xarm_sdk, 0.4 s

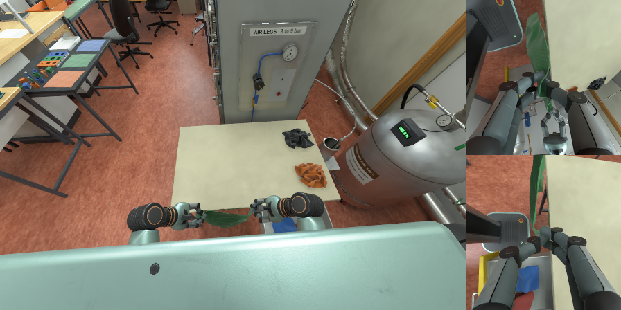R 262 -103 978, 16 52 -84, 98 0 19, 0, tips 0 -1 144, 12 3 147, -12 4 147. L 260 110 979, 16 -49 -86, 94 -18 28, 0, tips 0 1 144, 12 -5 148, -12 -1 146. Base. Head -4 58. Camera 120 -5 1640, 53 -4 -85, -7 -100 0
right.set_servo_cartesian([262.0, -102.8, 977.8, 167.4, -30.7, 96.7])
right.set_gripper_position(0)
right.move_thumb(0.0, -1.1, 144.2)
right.move_index(11.5, 2.7, 147.1)
right.move_middle(-11.5, 3.7, 147.5)
left.set_servo_cartesian([260.2, 110.3, 979.2, 161.9, 25.6, 71.2])
left.set_gripper_position(0)
left.move_thumb(0.0, 1.0, 144.4)
left.move_index(11.5, -5.3, 147.7)
left.move_middle(-11.5, -0.6, 146.2)
base.move(0.0, 0.0, 0.0)
head.move(-4.0, 58.0)

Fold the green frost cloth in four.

right.set_servo_cartesian([267.0, -103.4, 945.7, 168.1, -29.5, 95.9])
right.move_thumb(0.0, 20.9, 130.0)
right.move_index(11.5, -17.7, 135.4)
right.move_middle(-11.5, -17.0, 135.9)
left.set_servo_cartesian([265.1, 111.4, 947.5, 163.1, 24.7, 71.7])
left.move_thumb(0.0, -21.5, 129.8)
left.move_index(11.5, 16.3, 136.5)
left.move_middle(-11.5, 16.8, 136.0)
